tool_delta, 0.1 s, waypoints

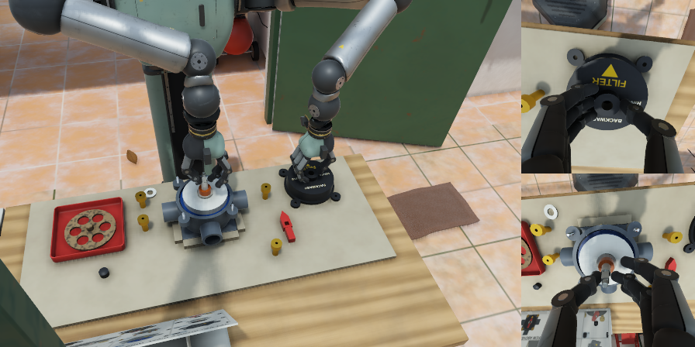R -98 761 693, -1 100 0, 97 1 26, 11, tips 0 -17 148, 23 27 146, 0 12 147, -23 26 147. L 181 859 817, 1 100 1, 96 -1 26, 35, tips 0 26 144, 23 -23 146, 0 -27 146, -23 -23 146. Base. Camera 930, 3 73 68, 100 -4 0

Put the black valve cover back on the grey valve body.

R500500500500500500519t500489497i500510500m500512500r500509500 L500499500500500500483t500469485i500514496m500520494r500514495 B499500500
